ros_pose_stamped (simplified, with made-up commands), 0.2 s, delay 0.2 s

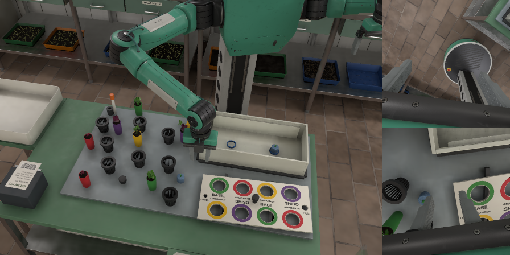R 626 -343 121, -1 1 -100, 30 95 0, 41. L 398 331 338, 0 0 -100, 0 -100 0, 110. Base. Camera 1403 -512 1110, -68 12 -73, 17 99 1
right_pose: {position: {x: 0.6264, y: -0.3428, z: 0.1211}, orientation: {x: -0.151, y: -0.988, z: -0.002, w: 0.004}}
right_gripper: {position: 0.0415}
left_pose: {position: {x: 0.3979, y: 0.3310, z: 0.3382}, orientation: {x: 1.000, y: 0.000, z: 0.000, w: 0.000}}
left_gripper: {position: 0.1100}
base: {forward: 0.0000, left: 0.0000, turn_left: 0.000}

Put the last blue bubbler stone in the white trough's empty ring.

right_pose: {position: {x: 0.6396, y: -0.4071, z: 0.0897}, orientation: {x: -0.141, y: -0.990, z: -0.003, w: 0.003}}
left_pose: {position: {x: 0.3979, y: 0.3305, z: 0.3384}, orientation: {x: 1.000, y: 0.000, z: 0.000, w: 0.000}}
base: {forward: -0.0001, left: 0.0000, turn_left: 0.000}
